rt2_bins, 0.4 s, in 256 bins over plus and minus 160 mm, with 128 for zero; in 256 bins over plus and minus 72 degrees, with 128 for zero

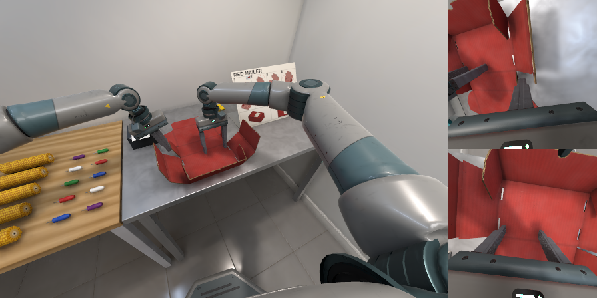R 656 -116 16, -16 -3 -99, -18 98 0, 89. L 667 89 59, 5 -28 -96, -18 94 -29, 0. Base. Camera 132 -20 527, 69 -18 -70, -26 -97 0

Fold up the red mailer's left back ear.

0 128 128 128 128 128 128 76 133 93 118 116 125 128 255 128 128 128
